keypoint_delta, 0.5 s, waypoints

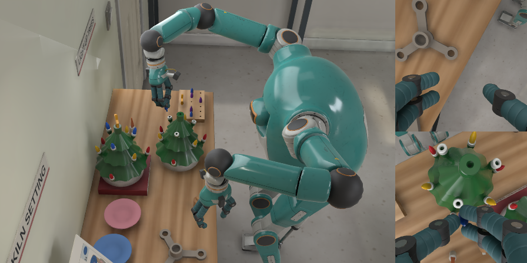R -72 1048 1207, 19 97 -16, -43 -7 -90, 0, tips 0 -9 145, 12 6 146, -12 7 146. L 86 1082 754, 0 100 0, 92 0 40, 48, tips 0 33 146, 12 -32 147, -12 -32 147. Base. Camera 1282, 3 70 71, 100 -4 0

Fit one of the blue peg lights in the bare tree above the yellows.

R506518505502498496502498496t500501500i500500499m500499500 L500500500t500500500i500500500m500500500
